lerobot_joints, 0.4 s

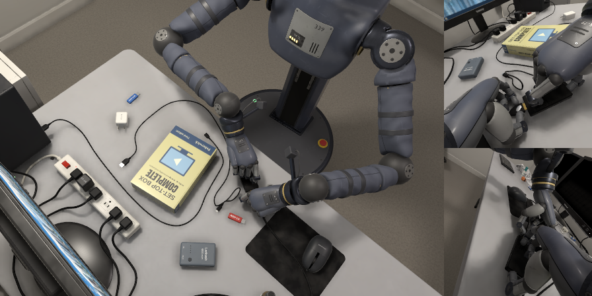R joints 60 26 -76 107 -130 51 -161, 486 69 6, 10 17 -98, 48 85 20, 37, tips 17 11 109, 15 83 110, 7 43 74, -10 40 66, -22 39 59. L joints 39 38 -36 99 69 -73 9, 534 130 3, -23 -27 -94, -82 57 3, 7, tips 19 -32 107, 18 -61 109, 6 -45 62, -10 -44 56, -22 -42 51. Torso joints 529. Base. Camera 955 233 1028, -42 -23 -88, -59 80 7
{"right_j1.pos": 60.4, "right_j2.pos": 26.3, "right_j3.pos": -75.6, "right_j4.pos": 107.0, "right_j5.pos": -129.6, "right_j6.pos": 51.4, "right_j7.pos": -160.9, "right_grip.pos": 38, "right_thumb_x.pos": 16.8, "right_thumb_y.pos": 11.4, "right_thumb_z.pos": 109.4, "right_index_x.pos": 15.2, "right_index_y.pos": 83.3, "right_index_z.pos": 110.5, "right_middle_x.pos": 6.5, "right_middle_y.pos": 43.4, "right_middle_z.pos": 74.2, "right_ring_x.pos": -9.7, "right_ring_y.pos": 39.8, "right_ring_z.pos": 66.2, "right_little_x.pos": -21.6, "right_little_y.pos": 39.2, "right_little_z.pos": 59.5, "left_j1.pos": 39.1, "left_j2.pos": 37.6, "left_j3.pos": -35.9, "left_j4.pos": 99.2, "left_j5.pos": 69.3, "left_j6.pos": -72.6, "left_j7.pos": 9.0, "left_grip.pos": 7, "left_thumb_x.pos": 18.9, "left_thumb_y.pos": -31.7, "left_thumb_z.pos": 107.5, "left_index_x.pos": 17.8, "left_index_y.pos": -61.4, "left_index_z.pos": 108.8, "left_middle_x.pos": 6.2, "left_middle_y.pos": -45.5, "left_middle_z.pos": 62.1, "left_ring_x.pos": -9.8, "left_ring_y.pos": -43.6, "left_ring_z.pos": 55.7, "left_little_x.pos": -22.3, "left_little_y.pos": -41.6, "left_little_z.pos": 51.0, "t1.pos": 529.3, "forward.pos": 0.0, "left.pos": 0.0, "turn_left.pos": 0.0}

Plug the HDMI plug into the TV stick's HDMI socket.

{"right_j1.pos": 60.4, "right_j2.pos": 25.1, "right_j3.pos": -76.3, "right_j4.pos": 104.9, "right_j5.pos": -129.1, "right_j6.pos": 51.4, "right_j7.pos": -161.6, "right_grip.pos": 23, "right_thumb_x.pos": 15.7, "right_thumb_y.pos": 19.4, "right_thumb_z.pos": 107.5, "right_index_x.pos": 16.2, "right_index_y.pos": 73.2, "right_index_z.pos": 111.5, "right_middle_x.pos": 6.5, "right_middle_y.pos": 43.4, "right_middle_z.pos": 74.3, "right_ring_x.pos": -9.7, "right_ring_y.pos": 40.0, "right_ring_z.pos": 66.1, "right_little_x.pos": -21.1, "right_little_y.pos": 39.3, "right_little_z.pos": 60.0, "left_j1.pos": 38.3, "left_j2.pos": 37.3, "left_j3.pos": -36.2, "left_j4.pos": 99.7, "left_j5.pos": 70.2, "left_j6.pos": -71.4, "left_j7.pos": 6.9, "left_grip.pos": 0, "left_thumb_x.pos": 21.7, "left_thumb_y.pos": -57.6, "left_thumb_z.pos": 88.4, "left_index_x.pos": 23.7, "left_index_y.pos": -35.4, "left_index_z.pos": 89.9, "left_middle_x.pos": 6.2, "left_middle_y.pos": -45.5, "left_middle_z.pos": 62.5, "left_ring_x.pos": -9.9, "left_ring_y.pos": -43.8, "left_ring_z.pos": 55.4, "left_little_x.pos": -22.0, "left_little_y.pos": -41.6, "left_little_z.pos": 51.0, "t1.pos": 528.5, "forward.pos": 0.0, "left.pos": 0.0, "turn_left.pos": 0.0}
